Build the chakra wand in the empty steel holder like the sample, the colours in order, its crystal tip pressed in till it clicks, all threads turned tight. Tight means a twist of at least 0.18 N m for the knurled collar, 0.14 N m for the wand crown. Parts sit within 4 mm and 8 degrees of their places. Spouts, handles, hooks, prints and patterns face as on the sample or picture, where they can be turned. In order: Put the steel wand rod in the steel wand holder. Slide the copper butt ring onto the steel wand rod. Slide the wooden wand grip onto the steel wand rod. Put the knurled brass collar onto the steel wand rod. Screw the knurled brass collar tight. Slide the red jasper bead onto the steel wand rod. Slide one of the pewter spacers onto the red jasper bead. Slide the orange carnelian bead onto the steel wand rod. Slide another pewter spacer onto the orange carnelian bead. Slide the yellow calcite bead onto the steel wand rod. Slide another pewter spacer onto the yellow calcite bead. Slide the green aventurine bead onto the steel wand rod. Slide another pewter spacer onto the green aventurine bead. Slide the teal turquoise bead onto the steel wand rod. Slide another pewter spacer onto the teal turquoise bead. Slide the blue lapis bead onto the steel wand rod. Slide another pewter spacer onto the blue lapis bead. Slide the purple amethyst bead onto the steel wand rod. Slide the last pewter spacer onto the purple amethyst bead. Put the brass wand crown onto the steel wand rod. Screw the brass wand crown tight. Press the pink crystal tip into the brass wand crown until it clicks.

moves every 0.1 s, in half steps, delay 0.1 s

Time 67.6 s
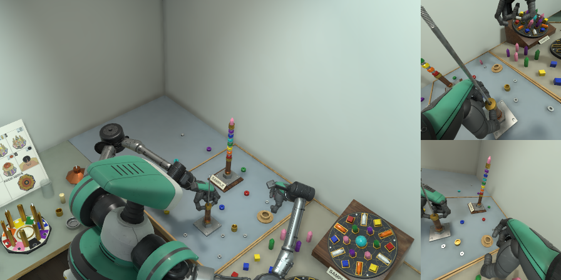C540 R566825543469595502504499600024t517520606i517574608m506544574r490540566l479540559e554822451 L509850559513595473411499454011t518472606i518436607m506457571r491460563l479461557e411809611

L504498498498596496500m500500497l500500498e504520501
L503498500499596499500i501508497m500500497r499500497l500500498
L503498497499598499500
L503498497497604497500t500494497m500500497r500499497l500499498
L501498496498608496500e596522480
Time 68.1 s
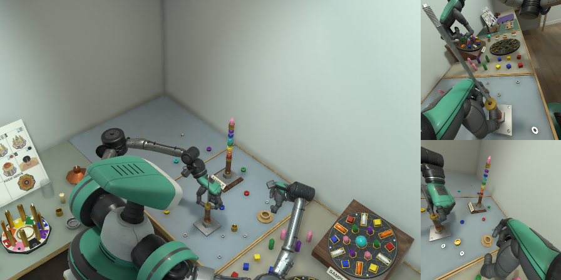C540 R566825543469595502504499600024t517520606i517574608m506544574r490540566l479540559e554822451 L509850559485595473412499547010t518471607i518436608m506456566r490460559l479460553e419818610

L501498496500612497500
L501498493500612497500m500499498r499499499l500499499
L501498493500606500500e609496449
L500498494501598499500t500495498i501507497
L498498496501578499500t500498499i501503499m500500501r501500500
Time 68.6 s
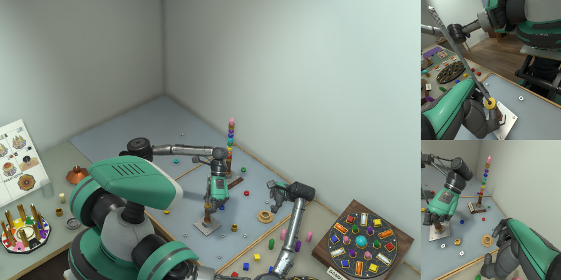C540 R566825543469595502504499600024t517520606i517574608m506544574r490540566l479540559e554822451 L509850559469595496488500599010t518471607i517436608m506455563r490458557l478458551e446819599

L497498497501554499500t500501500i500499500m500501501l500501501
L497496500503518500500
L499490501501484501500t499502500i499498499e488490510
L500492503501448501500t499503499i500498499e457494531
L499496504501422501500t499505500i499495499m500500501r500501501e429502546
